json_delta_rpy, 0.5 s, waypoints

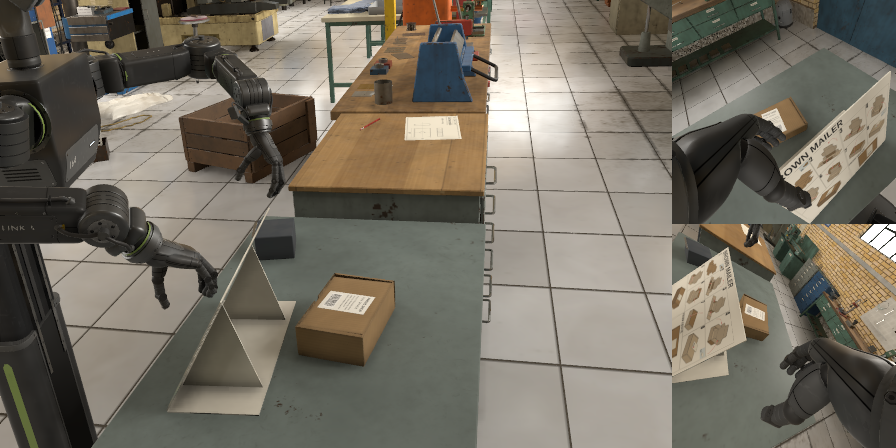R 398 -400 354, 0 0 -100, 82 58 0, 53, tips 13 7 104, 18 72 106, 4 72 105, -11 73 102, -23 74 92. L 465 57 355, -49 -21 -85, -85 34 40, 70, tips 13 2 104, 18 -80 105, 3 -81 105, -11 -81 102, -23 -80 90. Base. Camera 669 -1318 900, -2 90 -43, 100 -1 -6

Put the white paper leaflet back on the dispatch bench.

{"right": {"position": {"x": 0.2, "y": -1.1, "z": -0.2}, "rotation": {"roll": -0.3, "pitch": 0.1, "yaw": -0.3}, "thumb": {"thumb_x": 0.1, "thumb_y": 0.5, "thumb_z": -0.1}, "index": {"index_x": 0.0, "index_y": -0.4, "index_z": 0.0}, "middle": {"middle_x": 0.0, "middle_y": 0.1, "middle_z": 0.0}, "ring": {"ring_x": 0.0, "ring_y": -0.3, "ring_z": -0.1}}, "left": {"position": {"x": -1.3, "y": 8.3, "z": -0.1}, "rotation": {"roll": 0.3, "pitch": 0.4, "yaw": -0.2}, "thumb": {"thumb_x": 0.1, "thumb_y": -0.1, "thumb_z": 0.0}, "index": {"index_x": 0.0, "index_y": -0.2, "index_z": 0.0}, "middle": {"middle_x": 0.1, "middle_y": -0.2, "middle_z": 0.0}, "ring": {"ring_x": 0.1, "ring_y": 0.2, "ring_z": -0.1}, "little": {"little_x": -0.3, "little_y": -2.1, "little_z": -0.2}}, "base": {"forward": -0.4, "left": -0.6, "turn_left": 0.0}}
